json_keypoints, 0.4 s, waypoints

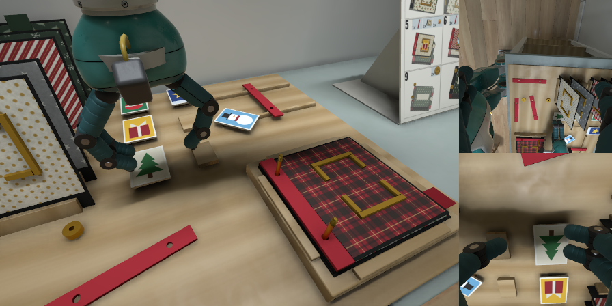R 401 -28 68, -1 0 -100, 0 100 0, 57, tips 0 -38 136, 12 36 137, -12 36 136. L 289 343 354, 1 0 -100, 100 0 1, 126, tips 0 75 145, 12 -74 147, -12 -74 147. Base. Head -22 42. Camera 186 -31 245, 69 -28 -67, -37 -93 0
{"right": {"points": [402.1, -27.9, 188.3, 400.9, -66.5, 68.3, 401.0, 10.5, 68.2], "thumb": [0.0, -37.8, 135.5], "index": [11.5, 36.1, 136.7], "middle": [-11.5, 36.4, 136.3]}, "left": {"points": [288.1, 342.3, 474.0, 362.2, 343.0, 354.6, 216.1, 342.4, 353.4], "thumb": [0.0, 75.1, 145.4], "index": [11.5, -74.0, 146.6], "middle": [-11.5, -74.0, 146.5]}, "base": [0.0, 0.0, 0.000], "head": [-0.384, 0.734]}

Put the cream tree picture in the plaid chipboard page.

{"right": {"points": [436.1, -10.2, 165.2, 435.8, -48.6, 45.1, 435.8, 29.0, 45.4], "thumb": [0.0, -37.6, 135.5], "index": [11.5, 36.6, 137.0], "middle": [-11.5, 36.7, 136.4]}, "left": {"points": [288.1, 342.4, 473.9, 362.1, 342.9, 354.5, 216.0, 342.3, 353.4]}, "base": [-0.1, 0.1, 0.000], "head": [-0.382, 0.733]}
